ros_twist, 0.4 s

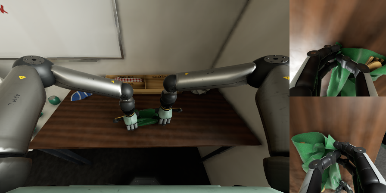R 461 -117 48, -1 0 -100, -100 -7 1, 0, tips 0 -2 143, 23 -1 144, 0 13 148, -23 0 144. L 444 86 16, 0 0 -100, 95 30 0, 0, tips 0 5 141, 23 -4 144, 0 -12 145, -23 -4 144. Base. Head 0 46. Camera 134 -1 616, 70 0 -72, 0 -100 0

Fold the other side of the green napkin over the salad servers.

right_twist: {linear: {x: 0.000, y: 0.000, z: 0.000}, angular: {x: 0.00, y: 0.00, z: 0.00}}
right_gripper: {position: 0.000}
right_thumb: {thumb_x: 0.000, thumb_y: 0.000, thumb_z: 0.000}
right_index: {index_x: 0.000, index_y: 0.000, index_z: 0.000}
right_middle: {middle_x: 0.000, middle_y: 0.000, middle_z: 0.000}
right_ring: {ring_x: 0.000, ring_y: 0.000, ring_z: 0.000}
left_twist: {linear: {x: 0.003, y: 0.000, z: 0.018}, angular: {x: 0.00, y: 0.00, z: 0.00}}
left_gripper: {position: 0.000}
left_thumb: {thumb_x: 0.000, thumb_y: -0.003, thumb_z: -0.001}
left_index: {index_x: 0.000, index_y: 0.000, index_z: 0.000}
left_middle: {middle_x: 0.000, middle_y: 0.003, middle_z: 0.000}
left_ring: {ring_x: 0.000, ring_y: 0.000, ring_z: 0.000}
cmd_vel: {linear: {x: 0.000, y: 0.000}, angular: {z: 0.000}}
head: {pan: 0.00, tilt: 0.00}
